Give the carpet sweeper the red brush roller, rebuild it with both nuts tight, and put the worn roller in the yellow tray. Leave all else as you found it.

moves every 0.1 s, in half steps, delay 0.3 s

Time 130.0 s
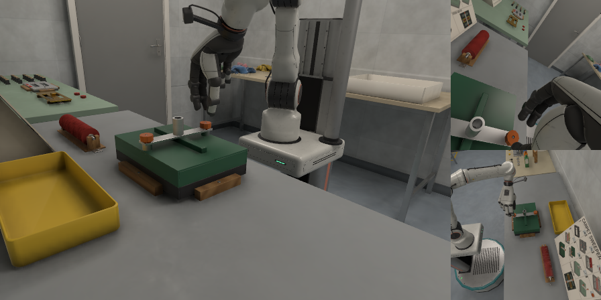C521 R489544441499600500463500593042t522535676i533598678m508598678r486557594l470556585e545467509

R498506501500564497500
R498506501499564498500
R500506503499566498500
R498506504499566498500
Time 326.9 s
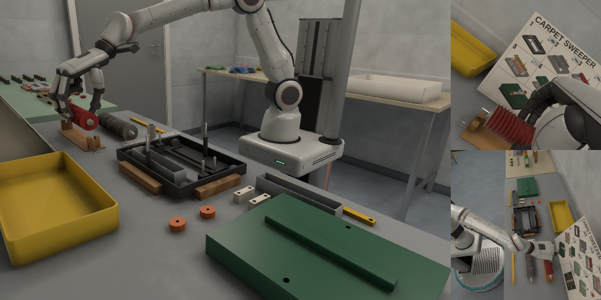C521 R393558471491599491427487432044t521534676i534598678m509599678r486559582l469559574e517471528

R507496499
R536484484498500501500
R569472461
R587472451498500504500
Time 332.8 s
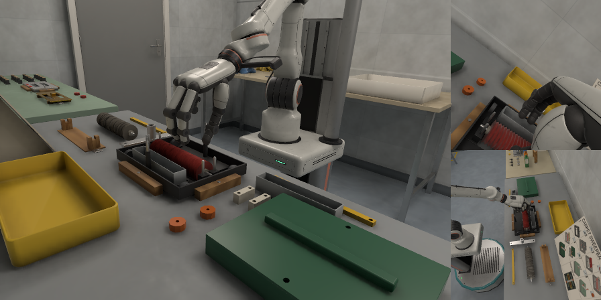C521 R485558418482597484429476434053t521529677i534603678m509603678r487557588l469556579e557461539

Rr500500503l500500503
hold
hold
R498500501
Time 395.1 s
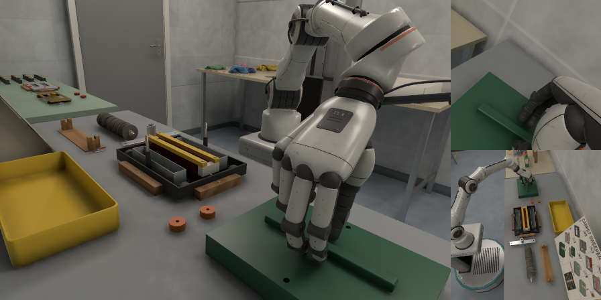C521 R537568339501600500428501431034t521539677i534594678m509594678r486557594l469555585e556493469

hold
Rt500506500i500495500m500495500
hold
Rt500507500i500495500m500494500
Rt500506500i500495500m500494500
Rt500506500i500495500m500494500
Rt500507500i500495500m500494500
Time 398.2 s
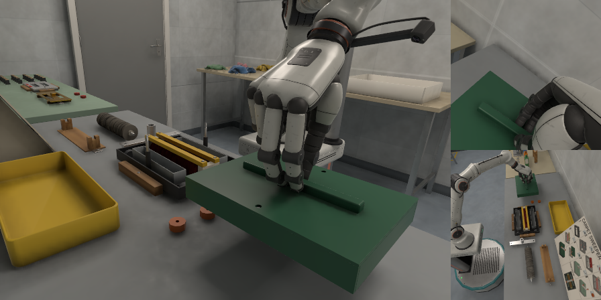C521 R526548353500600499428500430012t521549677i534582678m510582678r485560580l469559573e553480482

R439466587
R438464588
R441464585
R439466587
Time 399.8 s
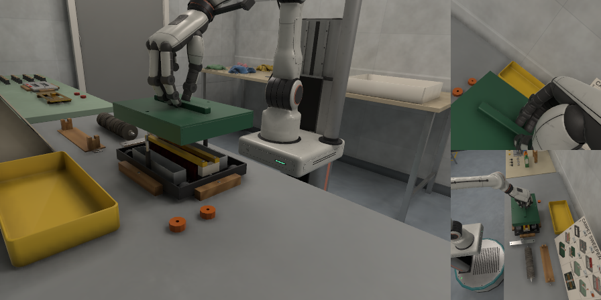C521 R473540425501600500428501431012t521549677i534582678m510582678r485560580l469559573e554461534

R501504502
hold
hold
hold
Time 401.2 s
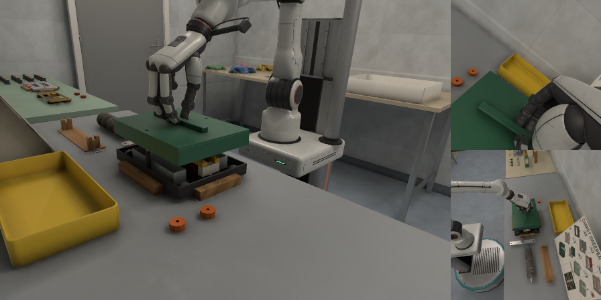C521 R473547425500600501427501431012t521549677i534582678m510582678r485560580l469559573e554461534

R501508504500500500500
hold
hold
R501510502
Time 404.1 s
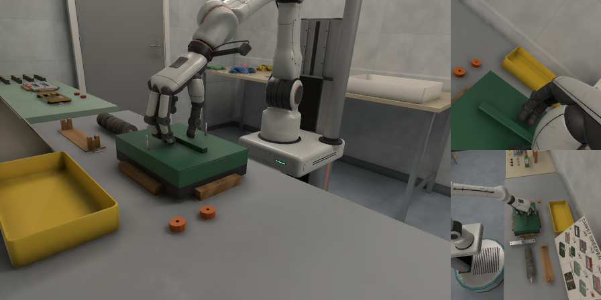C521 R473558426499600501427500431044t521532677i534597678m509597678r486557593l470555582e552462531

R447482593t499495501i500504500m500505501
R446494594i501505501
R444506593
R444516593
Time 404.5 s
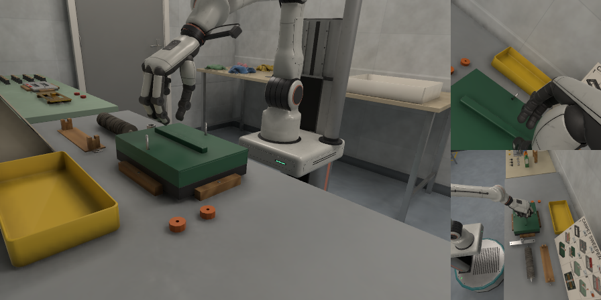C521 R466549437499600500427500431027t522543675i533592677m509592676r486557591l470555582e556461537

R447526590500500500500
R453534581
R463540562
R479542538
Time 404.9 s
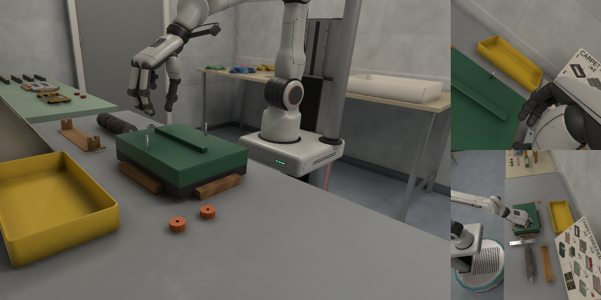C521 R453550459500600499428499431040t521536676i534597678m509597678r486557594l470555584e559461539

R493528516
hold
hold
hold
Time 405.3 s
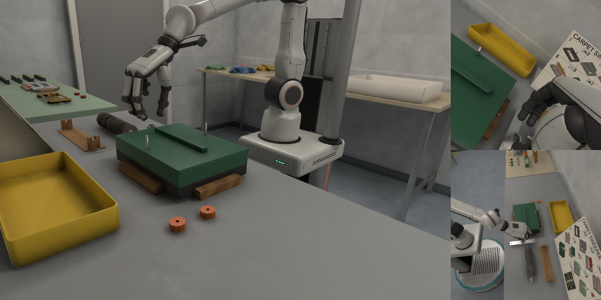C521 R446558470501600498428499431040t521536676i534597678m509597678r486557594l470555584e556461537

hold
hold
hold
hold
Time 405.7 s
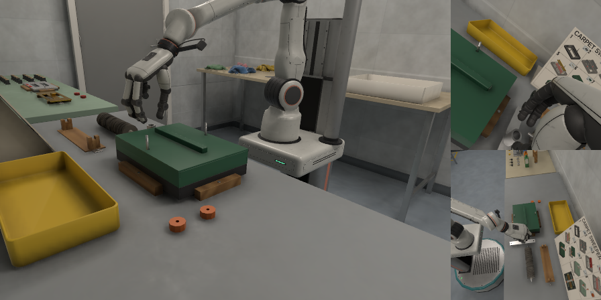C521 R446559471500600499428499431040t521536676i534597678m509597678r486557594l470555584e556461537

R501516502500502500500
R503532503
R503536503
R500530503
R501524502
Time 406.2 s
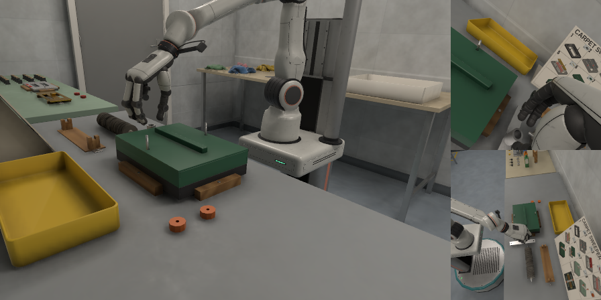C521 R446561471500600499427500432040t521536676i534597678m509597678r486557594l470555584e556461537

R501518502
R500508500
hold
hold
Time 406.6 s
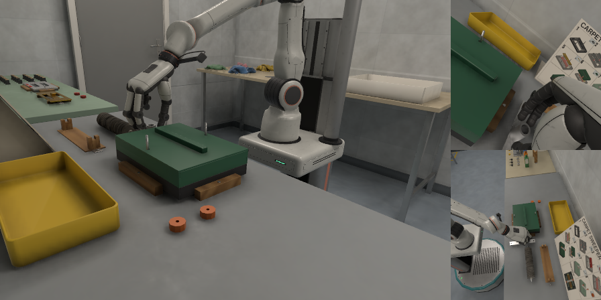C521 R446568471500600499427500432040t521536676i534597678m509597678r486557594l470555584e553461536

R501498502
Rt500503500i500497500m500498500
Rt500505500i500494500m500496500
Ri500494500m500495500
Rt500504500i500494500m500496500
Rt500503500i500494500m500496500
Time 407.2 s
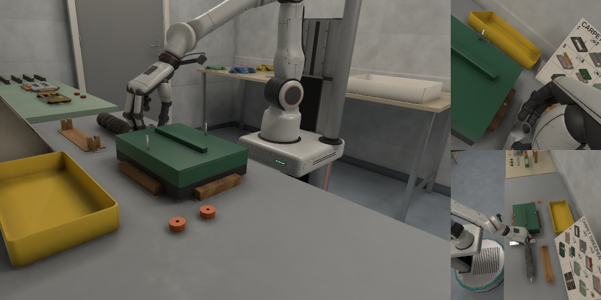C521 R446569471500600499427499432039t521537676i534597678m509597678r486557594l470555584e553461536

Rt500503500i500494500m500496500
Rt500503500i500494500m500495500
Rt500504500i500500499m500495500
Rt500504500m500495500
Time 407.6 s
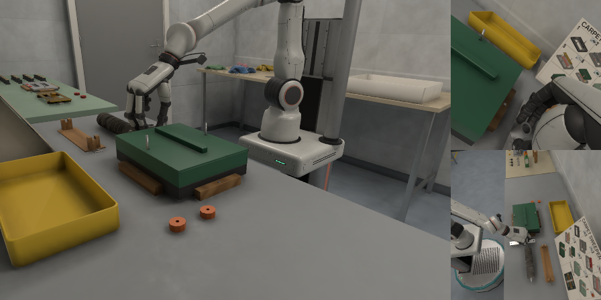C521 R446569471500600499427499432026t521542676i534588678m509591678r486557594l470555584e553461536

Rt500499500m500499500
Rt500506498i499494499m500498498r500500499l500501499
Rt501512497i499491499m500495498r500500496l501500496
R501498502t501508498i499494500m500497499l501501496
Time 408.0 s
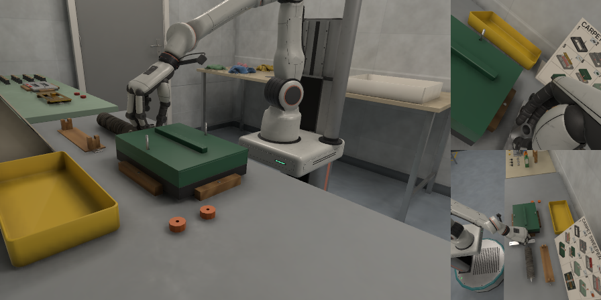C521 R446569471500600499427499432020t521545677i534586678m509586678r486557594l470555584e553461536

R501488502t501510498i499495499m500496499r500500496l501501496
R500476500t501511497i498494498m500495498r500500496l501501496
R500460500t501512497r500501496
R500446500r500501496l500501497
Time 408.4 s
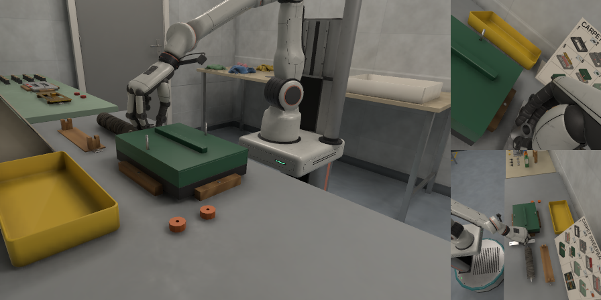C521 R446568471500600499427500432017t521546676i534584679m509585678r486557590l470556580e554461536

R501442502t501514496i499493497m499494497r500501496l500501497
R501446502t502515495i499492497m499493497r500501496l500501497
R501466502t502517495i498491497r500501496l500501497
Ri498491497m500493497
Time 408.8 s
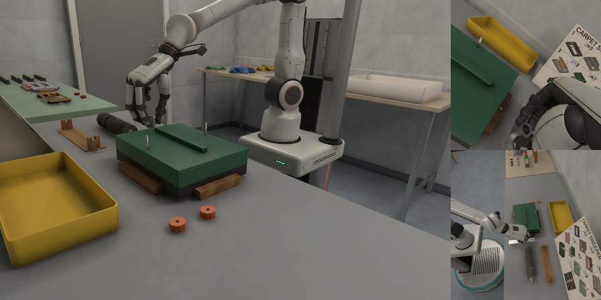C521 R446559471500600499427499432017t521546676i534584678m509585678r486558585l470557576e557461537

Rr499502498l500501499
hold
R502494496
R519470469
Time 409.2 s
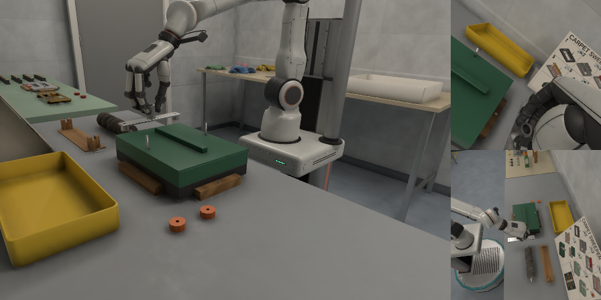C521 R446554471500600499427499432016t521547676i534584678m508585677r486559581l469559573e558461538

R537446441499500498500
R547440425
R549446421497500500500
R549456418
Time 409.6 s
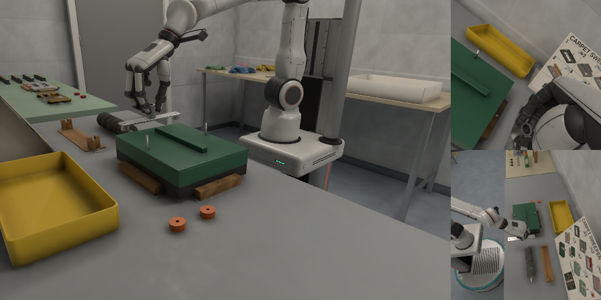C521 R448551469500600499427500432016t521547676i534584678m508585677r486560580l469559572e559461538

R554466414
R554476411496500498500
R552478413
R551484417
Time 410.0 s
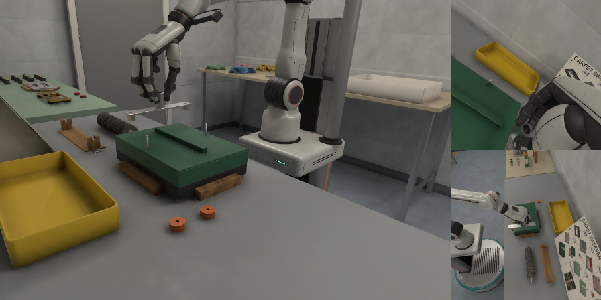C521 R458540451500600498427499432016t521547676i534584678m508585677r486560580l469559572e561461540

R545494426
R528516456
R511532485
R502524499
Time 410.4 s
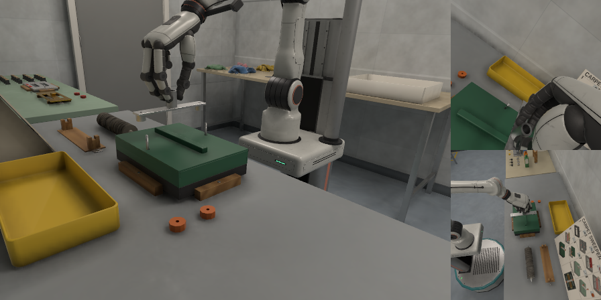C521 R470535432501600498426499432016t521547676i534584678m508585677r486560580l469559572e557461538

hold
R500496503497500500500
hold
hold
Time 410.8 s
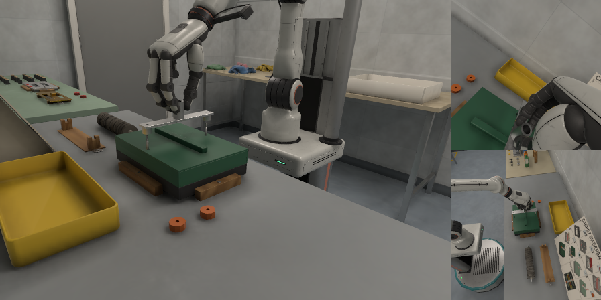C521 R474540426501600497426499432016t521547676i534584678m508585677r486560580l469559572e556461536

hold
hold
R500498503
R498498504
Ri498490496r500501499
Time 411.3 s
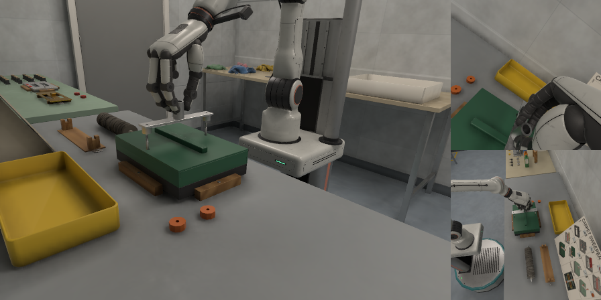C521 R474540426501600496426498432016t521547676i534584678m508585677r486560580l469559572e556461536

hold
hold
R501504502
R501512502
R500516500
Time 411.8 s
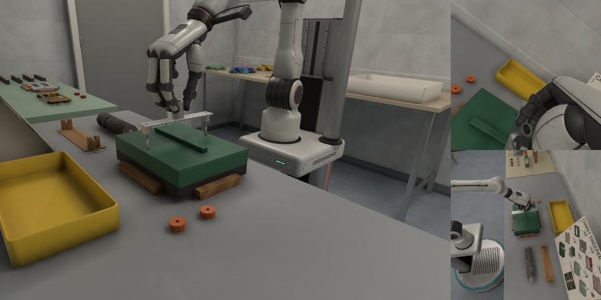C521 R474540426501600496426498432016t521547676i534583677m508585677r486561580l469559572e556461536

R498514501
R500508503
hold
hold
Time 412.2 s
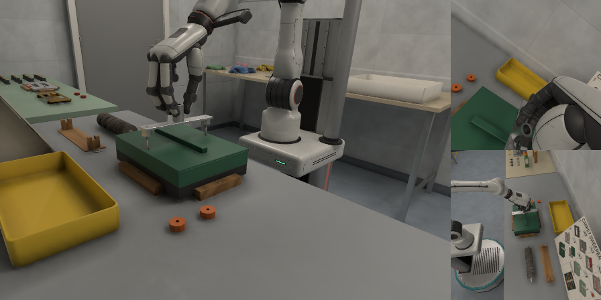C521 R474543426501600496426498432016t521547676i534583677m508585677r486561580l469559572e555461536

R501510502
R501522502
R501526502
R498522501
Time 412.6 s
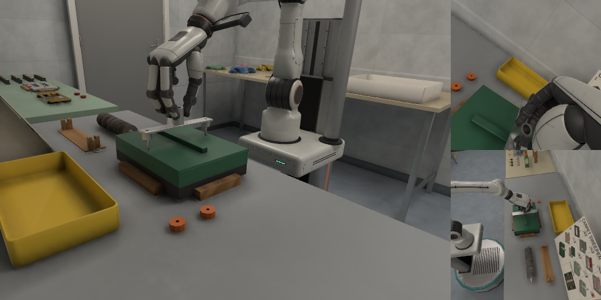C521 R474544426501600496426498432016t521547676i534583677m508585677r486561580l469559572e555461536

R500516503
R501510502
R501504502
hold
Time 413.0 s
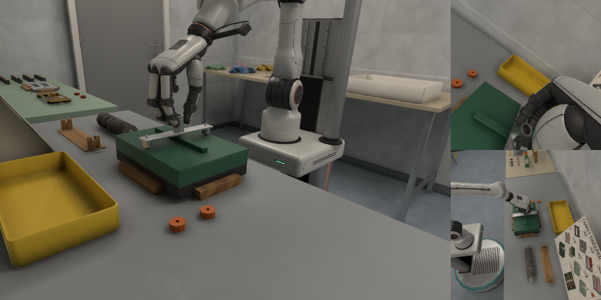C521 R474549426501600496426498432016t521547676i534583677m508585677r486561580l469559572e555461535

hold
Rt501508498i499495499m500497499
Rt500499500i500499500m500499500
Ri500501500m500501500
Rt500499500i500501500m500502500
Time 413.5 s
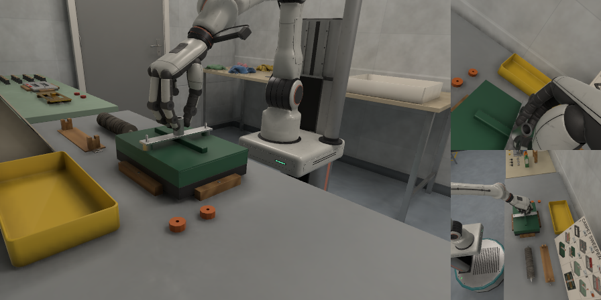C521 R474550426501600496426498432016t521547676i534584678m508585677r486561580l469559572e555461535

Rt500499500i500502500m500502500
Rt500498500i500503500m500503500
Rt500491500i500511500m500509500r500499502l501498503
Ri499511500m500509500r500497509l501496505
Ri499507500r500499507l500499506
